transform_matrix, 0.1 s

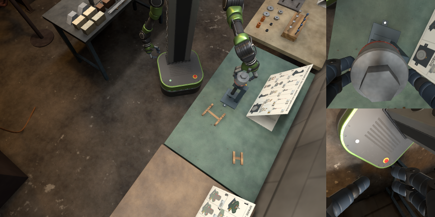R 100 -253 645, -4 54 -84, -72 57 40, 29, tips 0 -24 145, 12 23 147, -12 23 146. L 670 212 1021, 0 2 -100, 52 85 2, 69, tips 0 43 145, 12 -43 147, -12 -43 147. Base. Camera 1236 -357 2042, -40 5 -92, 16 99 -2
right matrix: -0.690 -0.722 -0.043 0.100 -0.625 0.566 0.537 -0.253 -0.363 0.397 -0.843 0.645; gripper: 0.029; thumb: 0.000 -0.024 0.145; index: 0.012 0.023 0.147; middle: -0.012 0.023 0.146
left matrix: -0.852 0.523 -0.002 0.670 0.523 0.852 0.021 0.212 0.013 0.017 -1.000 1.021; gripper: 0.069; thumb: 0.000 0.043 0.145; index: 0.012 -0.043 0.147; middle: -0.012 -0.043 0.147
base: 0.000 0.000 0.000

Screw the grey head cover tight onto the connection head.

right matrix: -0.690 -0.722 -0.042 0.100 -0.625 0.567 0.536 -0.253 -0.364 0.396 -0.843 0.645; index: 0.012 0.023 0.146
left matrix: -0.422 0.906 0.028 0.673 0.907 0.422 0.021 0.211 0.007 0.034 -0.999 1.022; gripper: 0.054; thumb: 0.000 0.035 0.145; index: 0.012 -0.036 0.147; middle: -0.012 -0.036 0.146
